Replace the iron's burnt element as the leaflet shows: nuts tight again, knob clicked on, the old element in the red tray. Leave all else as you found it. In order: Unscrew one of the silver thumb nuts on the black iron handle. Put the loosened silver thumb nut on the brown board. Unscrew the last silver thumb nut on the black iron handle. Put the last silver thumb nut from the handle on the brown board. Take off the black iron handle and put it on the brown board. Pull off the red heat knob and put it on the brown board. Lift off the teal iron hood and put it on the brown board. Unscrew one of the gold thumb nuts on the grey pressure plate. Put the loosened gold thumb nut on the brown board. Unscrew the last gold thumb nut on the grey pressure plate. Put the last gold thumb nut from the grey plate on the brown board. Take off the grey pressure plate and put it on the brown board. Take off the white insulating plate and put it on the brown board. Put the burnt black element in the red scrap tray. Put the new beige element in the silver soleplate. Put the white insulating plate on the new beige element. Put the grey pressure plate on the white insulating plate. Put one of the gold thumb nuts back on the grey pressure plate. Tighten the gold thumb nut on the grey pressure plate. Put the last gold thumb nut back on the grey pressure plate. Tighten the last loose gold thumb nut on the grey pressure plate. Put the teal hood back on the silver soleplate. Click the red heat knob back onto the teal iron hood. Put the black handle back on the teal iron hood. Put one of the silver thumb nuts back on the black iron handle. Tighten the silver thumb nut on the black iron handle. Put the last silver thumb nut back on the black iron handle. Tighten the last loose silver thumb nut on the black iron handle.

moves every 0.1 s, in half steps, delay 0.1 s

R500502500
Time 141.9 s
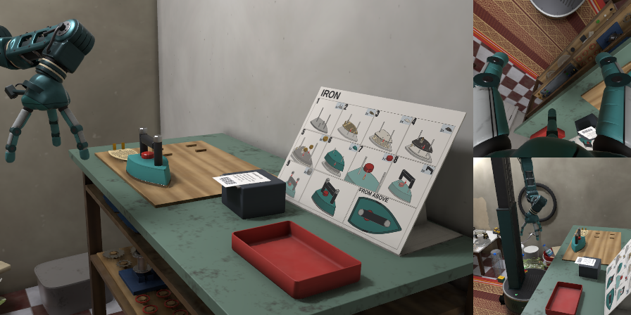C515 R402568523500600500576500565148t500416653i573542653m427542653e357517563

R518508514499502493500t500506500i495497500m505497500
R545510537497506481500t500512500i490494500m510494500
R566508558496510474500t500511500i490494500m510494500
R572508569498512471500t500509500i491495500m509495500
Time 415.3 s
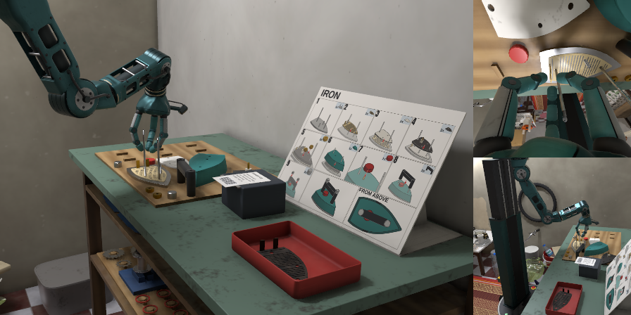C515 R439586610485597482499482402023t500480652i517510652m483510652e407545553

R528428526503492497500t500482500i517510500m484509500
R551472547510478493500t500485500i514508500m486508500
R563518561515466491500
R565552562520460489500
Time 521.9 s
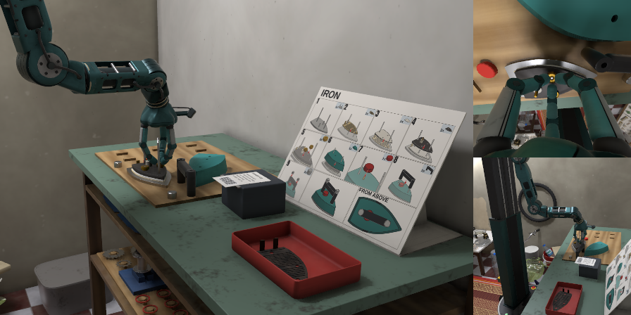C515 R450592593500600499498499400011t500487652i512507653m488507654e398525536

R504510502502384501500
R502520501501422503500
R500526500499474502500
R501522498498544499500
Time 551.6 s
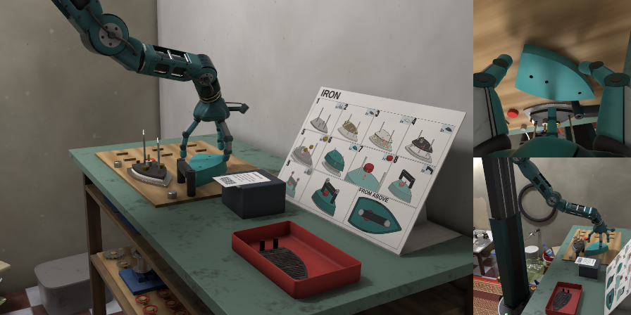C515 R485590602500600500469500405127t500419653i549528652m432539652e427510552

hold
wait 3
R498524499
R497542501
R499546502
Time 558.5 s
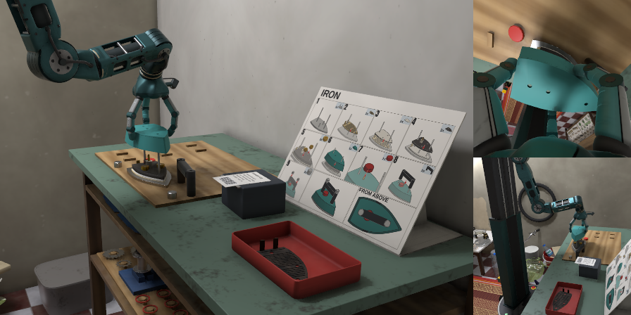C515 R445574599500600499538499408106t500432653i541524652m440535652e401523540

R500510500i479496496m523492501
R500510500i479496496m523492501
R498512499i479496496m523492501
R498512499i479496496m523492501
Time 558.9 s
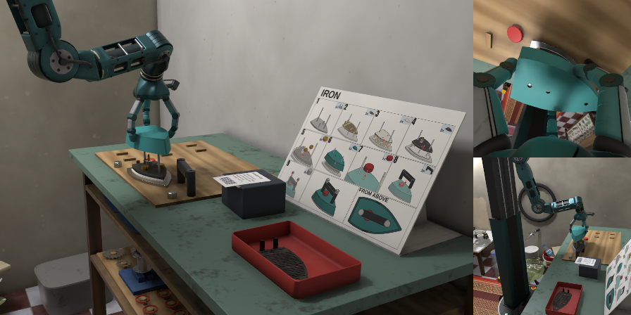C515 R445575599500600499538499408106t500432653i541524652m440535652e401523540

Ri479496496m523492501
R500506500i479496496m523492501
Ri479496496m523492501
Ri479496496m523492501
Ri479496496m523492501
Rt500512501i479496496m523492501
R500508500i479496496m523492501
R500522500i479496496m523492501
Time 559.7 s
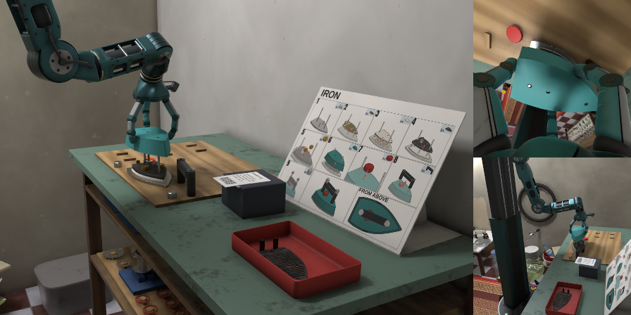C515 R445576599500600499538499408106t500432653i541524652m440535652e401523540

R500540500i479496496m524492501
R500554500i479496496m524492501
R500560500i479496496m524493501
R500558500i479496496m524493501
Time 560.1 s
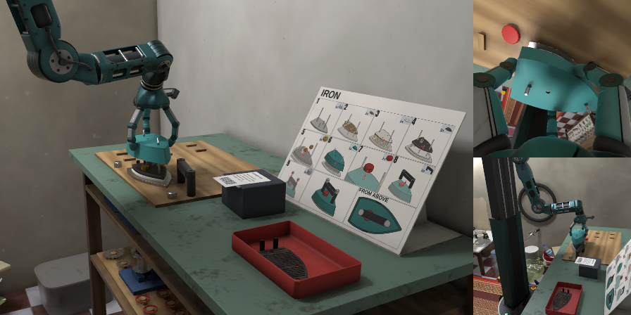C515 R445583599500600499538499408106t500432653i541524652m440534652e401523540

R500554500i479496496m524493501
R500544500i479496496m524493501
R499532497i479496496m524493501
R499518497i479496496m524493501
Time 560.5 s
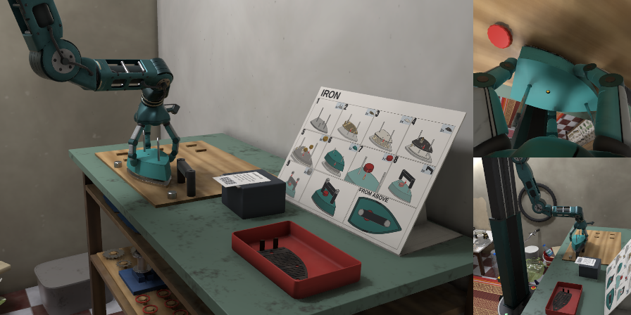C515 R445593599500600499538499408106t500432653i541524652m440534652e402523541

R498510499i479496496m524493501
R500506500i479496496m524493501
Rt499512501i479496496m524493501
Rt500509501i485495498m518494501
R500506500t500503501i495499500m506498501
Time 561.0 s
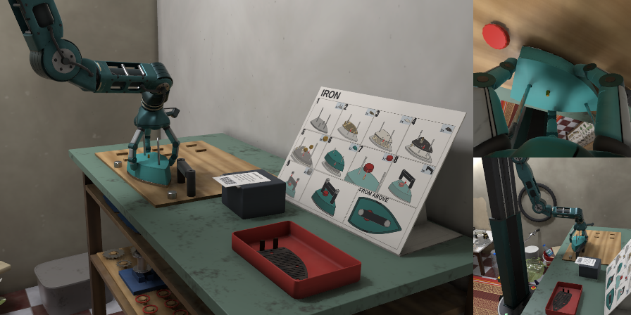C515 R445595599500600499538499408107t500432653i541524653m440535652e402523541

Rt500499500i501500500m499500500
Rt500499500m499501500
Rt500498500i501501500m499501500
Rt500498500i502501500m498501500
Rt500496500i506504500m495503500
Rt500493499i516509499m491505500
Rt500490499i524514499m491505500
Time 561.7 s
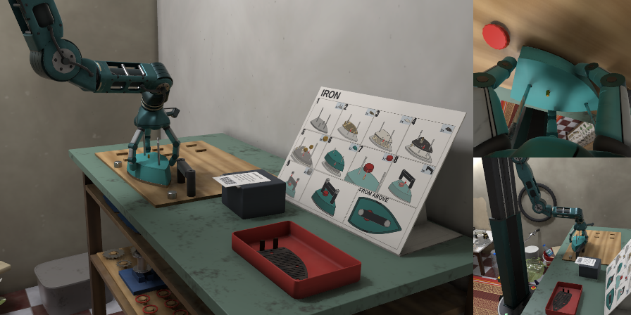C515 R445595599500600499538499408118t500427653i546527653m435538652e402523541

Rt500494500i519511500
Rt500498500
hold
Rt500501500m501499500
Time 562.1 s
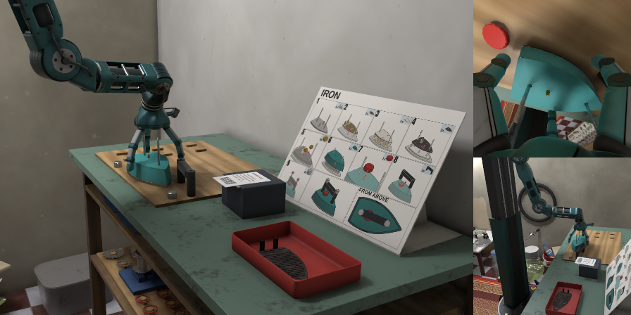C515 R445595599500600499538499408145t500420652i568539653m427542652e402523541

Rm502499500
Rm503498500
Rm503498500
R500502500
R500484500
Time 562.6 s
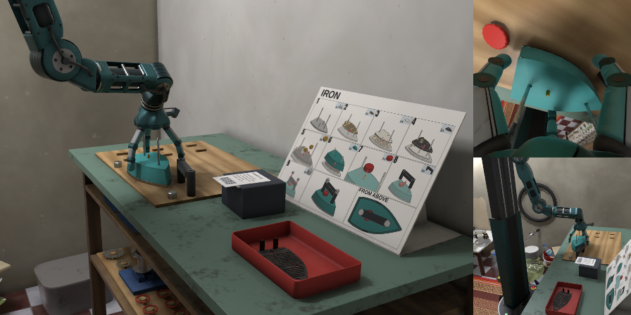C515 R445595599500600499538499408142t500420652i568539653m431540652e402523541

R500468500
R500476500
hold
hold
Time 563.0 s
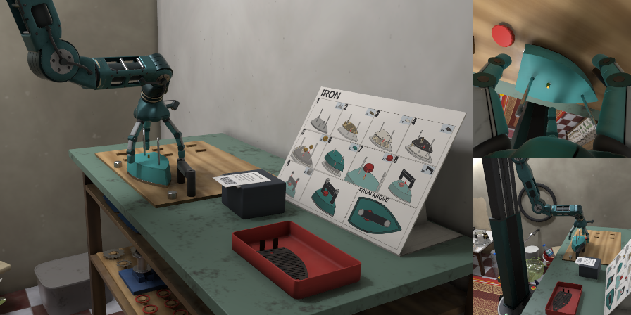C515 R445589599501600500538499408142t500420652i568539653m432539652e402523540

R500506500
R500504504500502500500t500503500i498499500m502499500
R492492527500506500500t500508500i493496500m507496500
R485482554500512500500t500512500i490494500m510494500
R477484582500518500500t500510500i491495500m510494500
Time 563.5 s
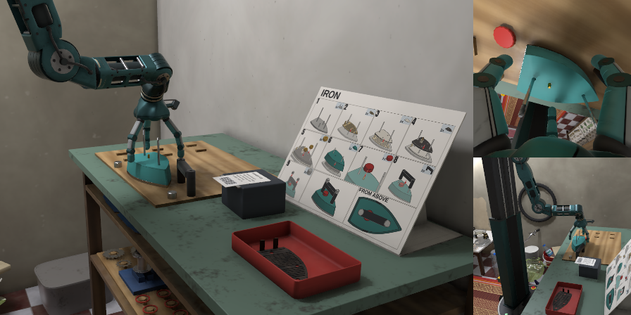C515 R444588601500600499537499407135t500424652i566538653m435538653e402523541

R473498595502522501500t500507500i491495500m510494500
R472514597502522501500t500505500i491495500m510494500
R477530582502520501500t500505500i491495500m510494500
R486548551t500506500i491495500m510494500
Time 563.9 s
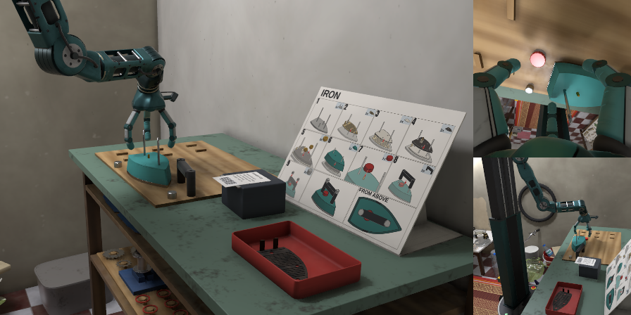C515 R439586619500600499523499403108t500435652i554531653m447530653e403520550

R494556519t500508500i490494500m510494500
R500542500501502498500t500509500i490494500m510494500
Rt500509500i490494500m510494500
Rt500508500i490494500m510494500
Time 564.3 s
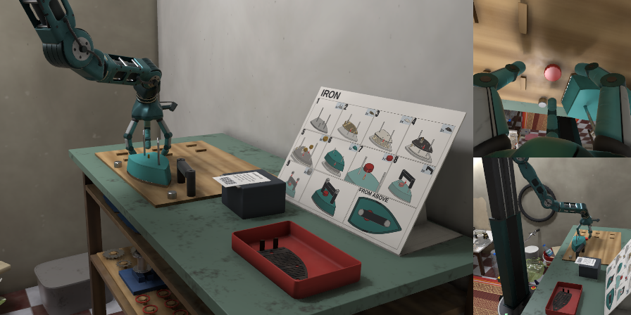C515 R437595626500600499518499402084t500444652i542524653m459523653e405518557

R500506500t500510500i489494500m509495500
Rt500512500i495497500m505497500
Rt500512500i495497500m503498500
Rt500501500i497498499m502499500
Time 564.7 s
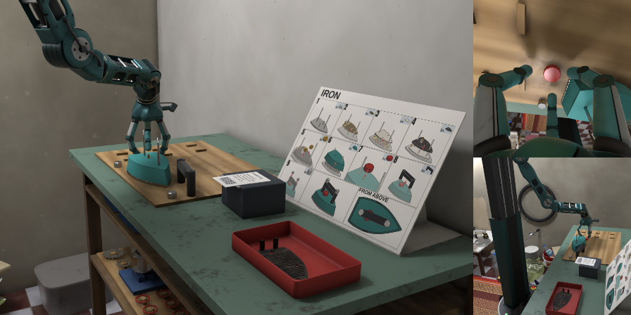C515 R437595626500600500517500402059t500457652i531518653m470517653e405518556

Rt500510497i483490494m516491494
Rt500503500i499500500m501500500
Rt500504501m497502501
Rt500500501
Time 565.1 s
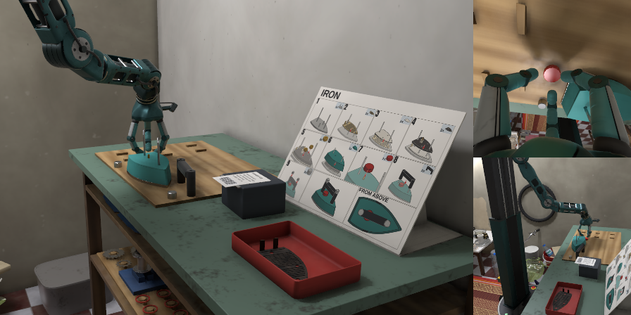C515 R437595626500600500517500402038t500467651i521512650m479512650e405518556

hold
Rt500501500
hold
hold
R500522500
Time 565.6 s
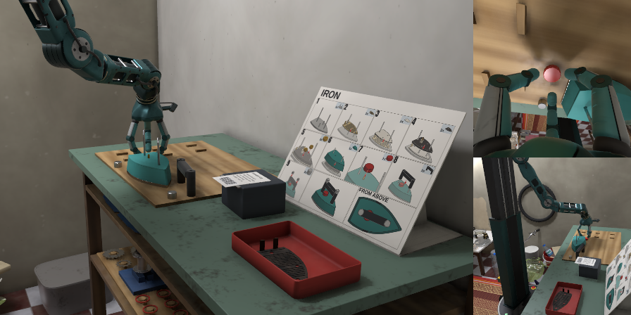C515 R437595626500600500517500402049t500467652i528516653m472516653e405518556

R502538501
R502542501
R502534501
hold
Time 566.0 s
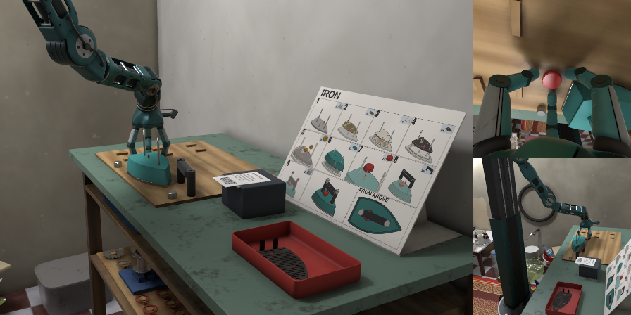C515 R438601626500600499517499402049t500467652i528516653m471516653e407516559

hold
R499510497
hold
Rt500503500i498499500m502499500
Rt500505500i496497500m504498500
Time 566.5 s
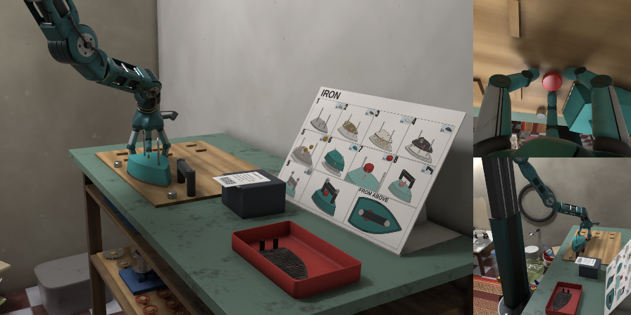C515 R438602626500600500517500402049t500467652i528516653m471516652e407516560

Rt500505500
Rt500505500i496497500m504498500
Rt500505500i496497500m504498500
Rt500505500i496497500m504498500
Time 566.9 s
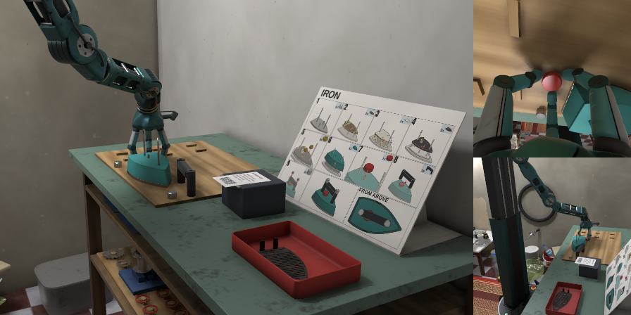C515 R438602626501600500517500402039t500473652i524514652m475514652e407516560

Rt500505500i496497500m504498500
Rt500505500i496497500m504498500
Rt500505498i494497498m506497498
Rt500514493i482490490m518490491
Rt500522488i472484482m528484483
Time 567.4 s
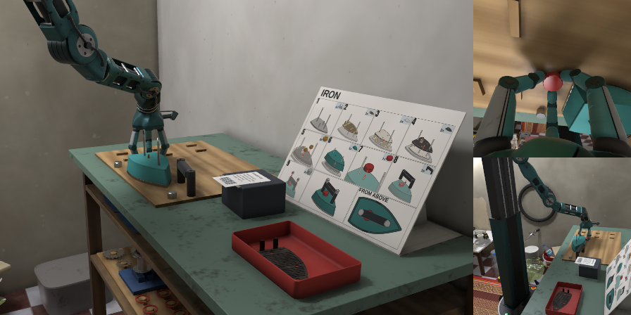C515 R438602626501600500517500402032t500477653i521512653m478513653e407516559

R500504500t500524487i469482480m531482480
R500496500
R500486500i471483481
R500480500
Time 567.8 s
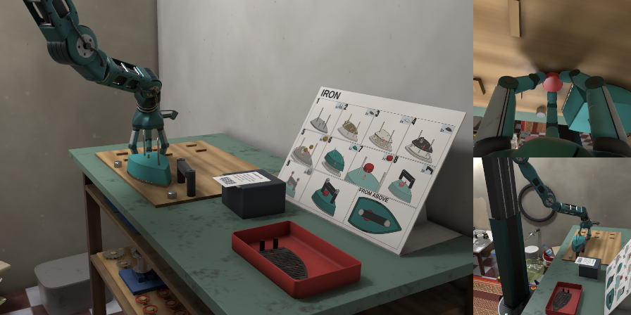C515 R438601626500600500517500402029t500479652i520511651m479512652e407516559

R500488500
hold
hold
hold
R500472500
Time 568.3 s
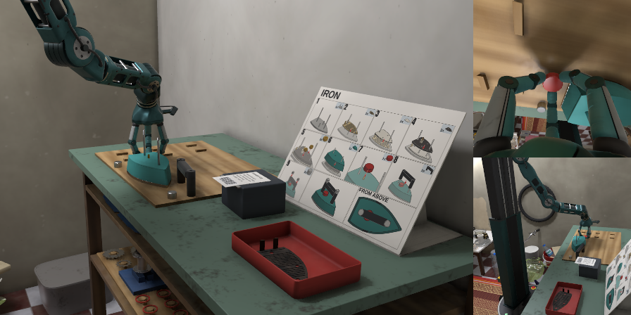C515 R438598626500600500517500402029t500479651i520511651m479512652e406517557

R500438500
R500414500
R501410494499504502500
R505414474499520502500
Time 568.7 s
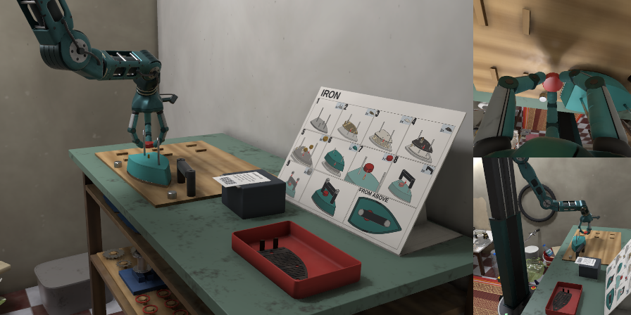C515 R438586626501600500517500402029t500479651i520511651m479512652e404519554

R508430447500538500500
R511450422500548500500
R513464407499550502500
R515476402497550501500
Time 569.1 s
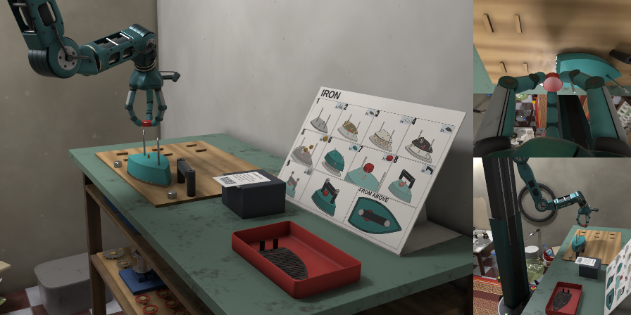C515 R439570616500600501495501400029t500479651i520511651m479512652e399523546

R515492408498546499500
R510526439498530499500
R504558471497514501500i470484481
R501568492i470485481
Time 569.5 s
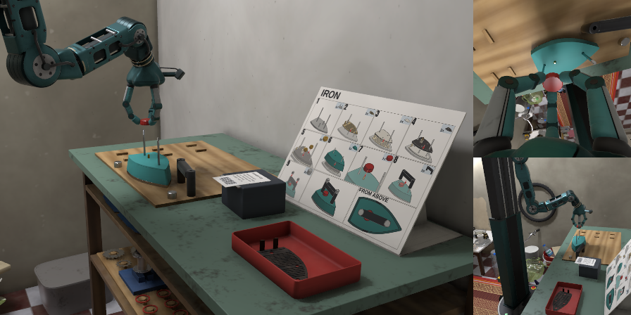C515 R442567599500600501466501406029t500479651i520511651m479512652e392526534

R501556498i470485481m531483480
R501534498i470485481
Ri470485481
Ri470485481
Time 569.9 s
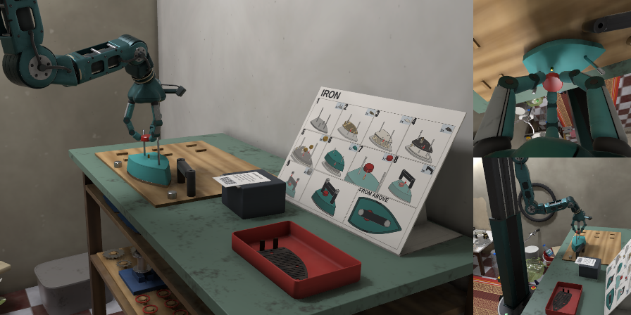C515 R442578598500600499464499407029t500479651i520511651m479512652e391526533

Ri470485481
Ri470485481
Ri470485481
Ri470485481
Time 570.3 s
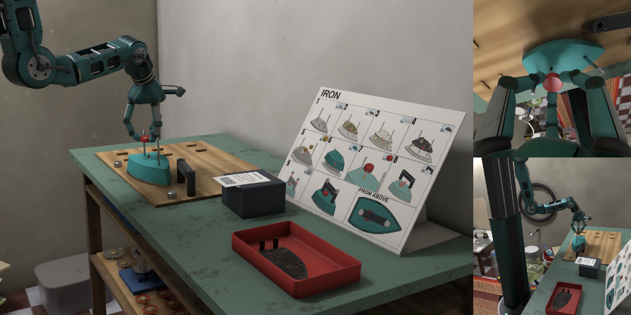C515 R442578597500600500464500407029t500479651i520511651m479512652e391526533

Ri470485481
Ri470485481
Ri470485481
R499508502i470485481
R501518503i470485481
R501528503i470485481
R501534503i470486481
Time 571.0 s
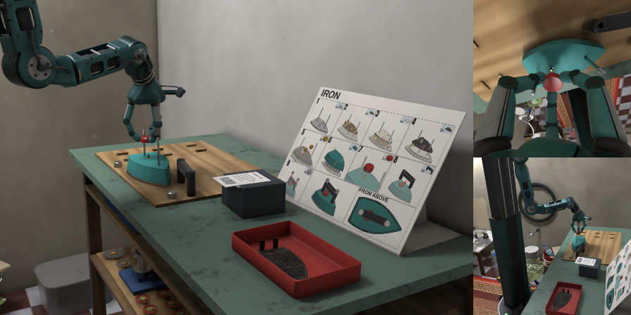C515 R442579598500600500464500407029t500479651i520511651m479512652e391526533

R501534503i470486481
R501534503i470486481m531483479
R501532503i470486481m531483479
R500526500i470486481
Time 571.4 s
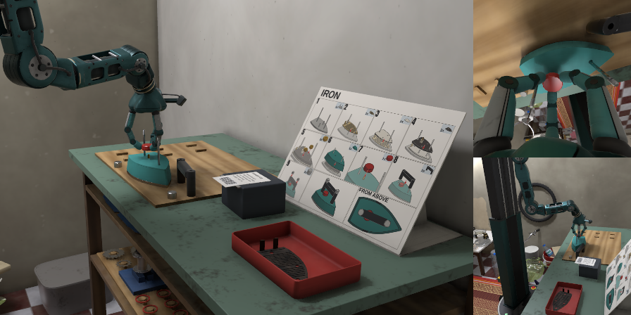C515 R442584598500600499464499407029t500479651i520511651m479512652e391526533

R500520500i470486481m531483480
R500520500i470486481m531483480
R500520500i470486481
R500520500i470486481
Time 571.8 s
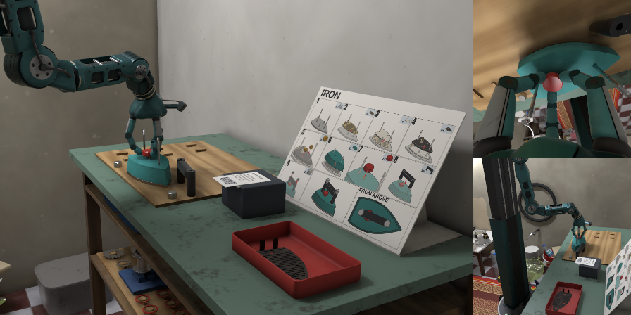C515 R442588598500600500464499407029t500479651i520511651m479512652e392526534

R500518500i470486481
R500516500i470486481m531483480
Ri470486481m531483480
R500514500500500500500i470486482m531483480
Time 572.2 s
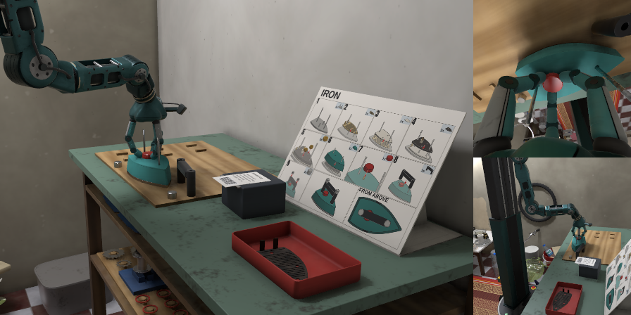C515 R442590598500600500464500407029t500479651i520511651m479512651e392526534

Rt500522489i470486482m531483480
Ri469486482m531483480
Ri469486482m531483480
R500512500i469487482m531483480
R500506500i469487482m531483480
R500502500i469487482m531483480
Ri469487482m531483480
